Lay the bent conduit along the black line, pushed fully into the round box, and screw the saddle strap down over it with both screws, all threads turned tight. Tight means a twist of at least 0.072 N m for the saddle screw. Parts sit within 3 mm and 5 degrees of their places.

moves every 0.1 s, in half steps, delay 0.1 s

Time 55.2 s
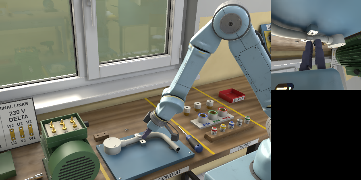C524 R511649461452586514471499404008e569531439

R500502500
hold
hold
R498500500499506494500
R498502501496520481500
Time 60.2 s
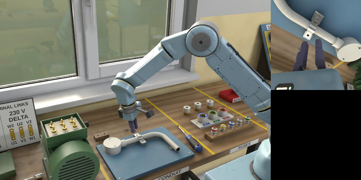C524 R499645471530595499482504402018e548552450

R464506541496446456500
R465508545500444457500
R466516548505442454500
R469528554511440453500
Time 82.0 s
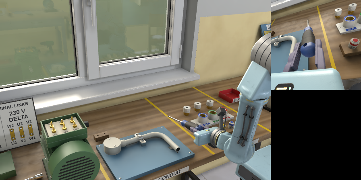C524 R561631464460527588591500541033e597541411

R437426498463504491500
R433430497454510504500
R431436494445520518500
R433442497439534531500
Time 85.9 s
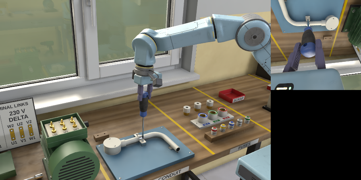C524 R507608460492599490423488437033e590541450

R494508509500580498500e496502464
R493508511500600498500e494504462
R495508513500606498500
R499508514500606500500
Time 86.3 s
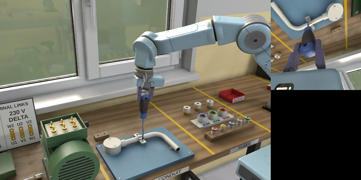C524 R507608462488599497401488489033e590541442

R503508515500610498500
R505508513500612500500
R507508512500610500500
R508508508500586500500
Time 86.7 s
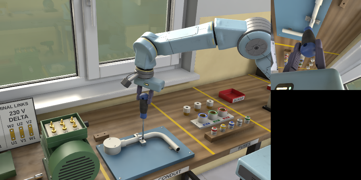C524 R507609466491599507431488572033e588544434

R505506505500556500500
R505506503498542500500
R504506501500536500500
R504506501500536500500
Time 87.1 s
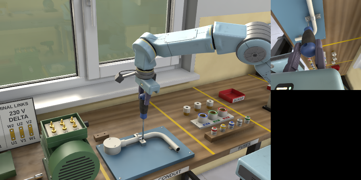C524 R509609467494599510458489590033e587545431

R504506501500538500500
R508506502500562500500
R513506499500590500500
R515506497500606500500
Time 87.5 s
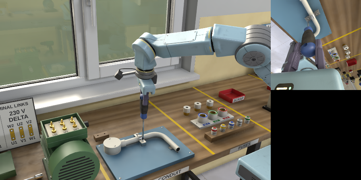C524 R511609467499599512506488599033e585548427

R513506495500608502500
R510506494500584502500
R506506493500556500500
R504506493500542500500
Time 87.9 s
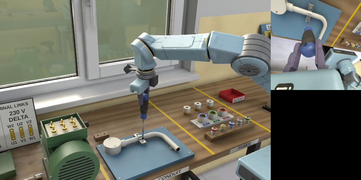C524 R513609467506599510560488579033e582553423

R503506495500538500500
R503506495500536500500
R503506495500534500500
R501506496500524500500
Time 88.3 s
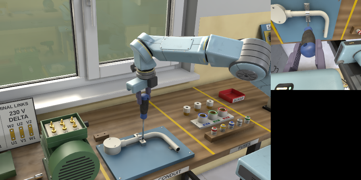C524 R514609466508599508580488559033e581555421

hold
hold
R500496498e498506489
R498488500502494500500e497508487
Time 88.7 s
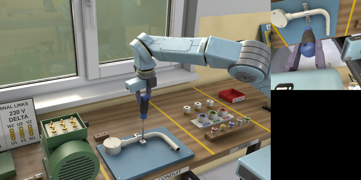C524 R514608465509599508584488553033e580556420

R496488501502464500500e503498495
R492494506500432500500e511484507
R490498508500410500500
R486498507500398500500
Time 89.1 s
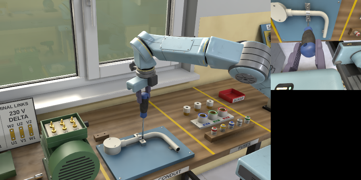C524 R513607467504599512553488584033e582553421

R485498505500390500500
R483498502500388500500
R484498496500388500500
R485500492500388500500
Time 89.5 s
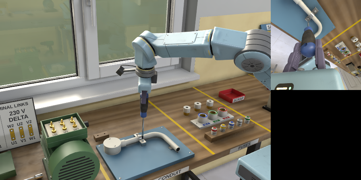C524 R510607467495599512482488598033e586547428

R486500491500388500500
R488500489500388500500
R493500486500392498500
R497498485500394498500
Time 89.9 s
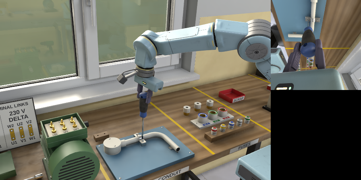C524 R507607464488599503410488543033e589542436

R499498485500394500500
R501500486500394500500
R503500486500396500500
R507500487500398500500
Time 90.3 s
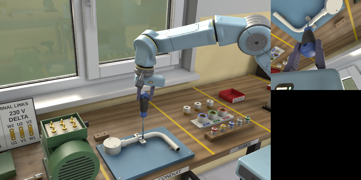C524 R507607461490599494407488466033e590541445

R509500488500396500500
R511500490502396500500
R514500493502398500500e495504519
R515500495500398498500
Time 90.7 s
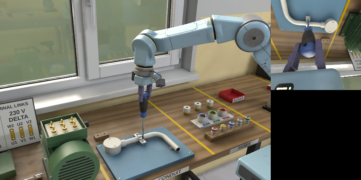C524 R509607459497599488457488410033e590541451

R515500497500396498500
R516500504500396500500
R516498504500396502500
R513500507500398500500
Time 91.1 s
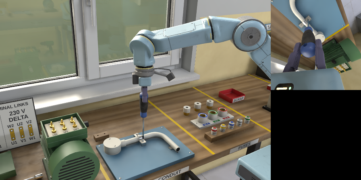C524 R513607459506599489533488406033e589543455

R512500511502396500500
R510500511500396500500
R507500512500394500500
R505502515500394500500
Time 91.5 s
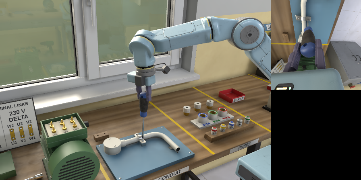C524 R515607461512599497590488458033e589544459

R502500517500394500500
R500498516502392500500
R497500514500398500500
R493498511500404500500
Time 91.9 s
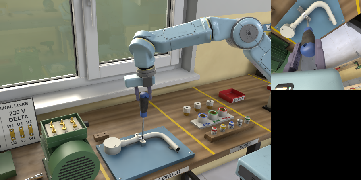C524 R515607464510599506593488534033e590544462

R493500511500422500500
R497500505500458500500
hold
hold
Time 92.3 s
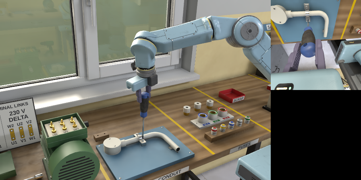C524 R514607466507599510575488565033e590544463

R500500498
R501504496500502500500
R501510496
R500514498498508500500
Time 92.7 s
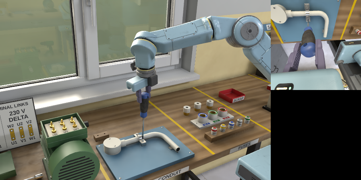C524 R514608465508599510575488565033e590544463

R503508495498548500500
R507504489498590500500
R506504485500608500500
R502504484500608500500
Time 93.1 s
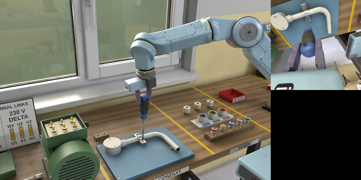C524 R515609464511599504596488526033e589544462

R500504484500608500500
R497504485500606502500
R493504486500604502500
R491504488500604500500
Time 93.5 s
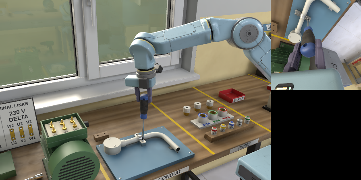C524 R515609460510599495585489449033e590543459

R488504489500604500500
R488504491500604500500
R485504494500604498500
R484504496500604498500
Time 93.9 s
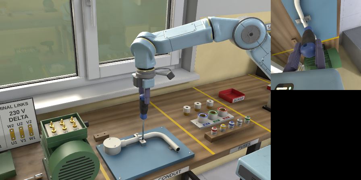C524 R512609458502599489516488402033e590542456

R484504500500604500500
R485504503498604500500
R487504505498606500500
R488504507500606500500
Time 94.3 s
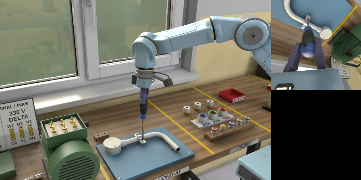C524 R509609459493599490442488419033e591541451

R488504507499604498500
R490504508498584500500
R494504507498556500500
R497504505498540500500
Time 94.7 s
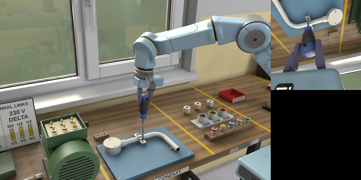C524 R507609461490599495408489464033e590541445

R499504504500536500500
R500504502500536500500
R499504504500534500500
R499504506498544500500
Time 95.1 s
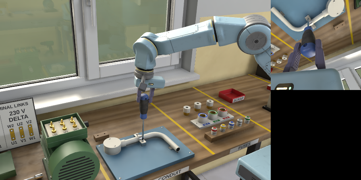C524 R507609462489599498401489490033e590541443

R500504510498572500500
R501504513500598500500e491512459
R503504513500608500500e488514454
R506504512500604502500e489516460
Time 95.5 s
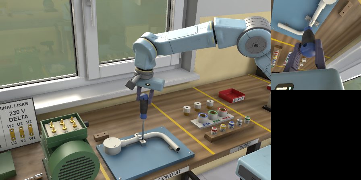C524 R507609464490599505412489546033e588543436

R506504510500580502500e492512472
R505504505500552502500
R503504503500540500500
R503504503500538500500
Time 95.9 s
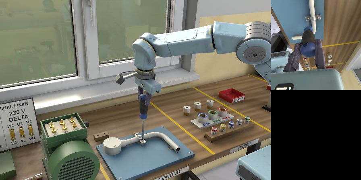C524 R508609466493599509451489586033e586545431

R503504503500538500500
R506504501500544500500
R510504502500570500500
R514504501500598500500
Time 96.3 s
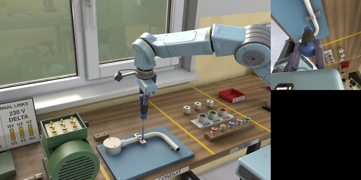C524 R510609467498599511487489599033e585548428

R515504497500610500500
R515504495502608500500
R512504494502584500500
R505504495500556500500
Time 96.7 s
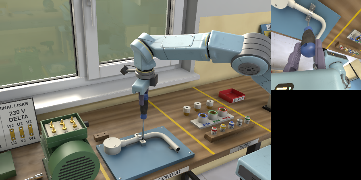C524 R513609467506599510557489581033e582553423

R503504495500540500500
R503504495500538500500
R503504495500538500500
R503502497500536500500
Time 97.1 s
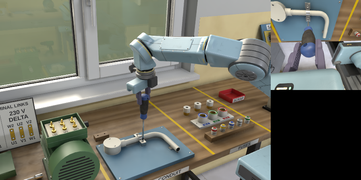C524 R514609466509599508579488561033e580555422

R503494497502522500500e496510489
R500486500502502500500e497510487
R495488503502464500500e501498494
R492496506500430500500e509484506
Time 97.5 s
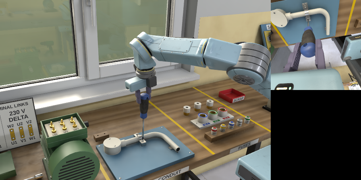C524 R514607466508599509578488562033e580556420

R490498508500410500500
R486498507500398500500
R485500505500390500500
R484498500500388500500
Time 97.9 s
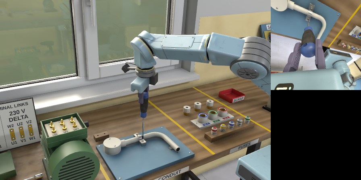C524 R511607467502599512525488596033e583551424

R482498496500386500500
R485498494500388500500
R488500491500390500500
R491498488500390500500
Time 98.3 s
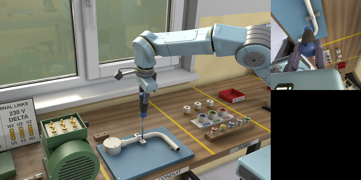C524 R508607466491599508436488576033e587545431

R491500486500390500500
R495500485500392500500
R499500485500392500500
R502498484500396500500
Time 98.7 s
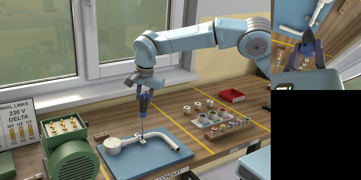C524 R506607463488599500402488515033e590541440

R504498484500398500500
R507500487500398498500
R509500490502396499500
R511502490500396500500
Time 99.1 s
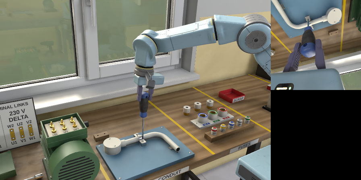C524 R508607460493599491426488434033e590541448

R514500491500396500500
R515500495500396500500e498504518
R515500497500398500500
R514500501502398500500
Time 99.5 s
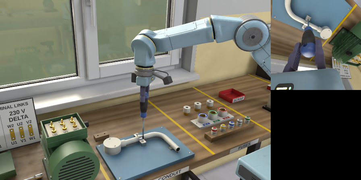C524 R511607458501599488494488401033e590542452

R515500506502396500500
R515500506500396500500
R512500509500398500500
R509500512500396500500
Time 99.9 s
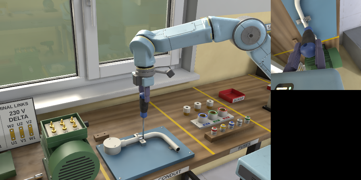C524 R514607459509599492565488425033e589543457

R507500514500394500500
R505500513500392500500
R503498515500392500500
R498500516500392500500
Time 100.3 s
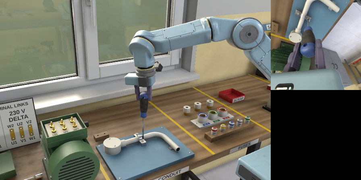C524 R515607462512599501599488496033e589544460

R496500516500398500500
R493500511500406500500
R494498509500422500500
R497500505500458500500
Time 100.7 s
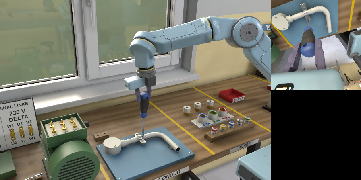C524 R514607465509599508582488556033e590544463

hold
R500498500500498500500
hold
hold
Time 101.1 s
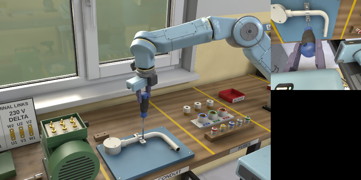C524 R514607466508599509575488565033e590544463

R499502498
R499506496500502500500
R500510498
R502514500498506501500
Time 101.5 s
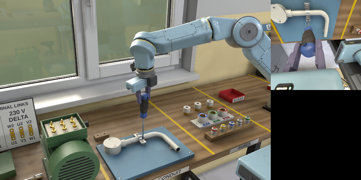C524 R514608465508599509576488564033e590544463

R505510497498544501500
R507504489498586501500
R506504485500604500500
R504504484500608500500
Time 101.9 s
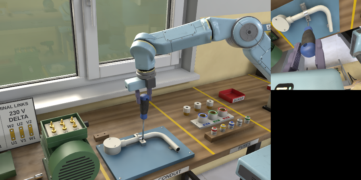C524 R515609463511599502599489508032e590544462

R499504485500608502500
R497504485500606500500
R493504486500604500500
R491504488500606500500
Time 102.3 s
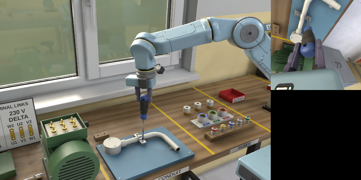C524 R514609460509599493576489436032e590543459

R488504489500606500500
R488504491500606500500
R487504495500604500500
R484504496500604498500
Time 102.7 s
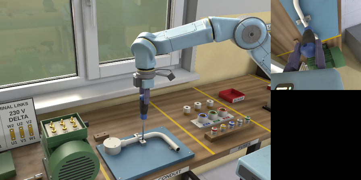C524 R512609458502599489518489402032e590542455

R484504498500606498500
R485504503500606498500
R487504505498606500500
R488504509498604500500
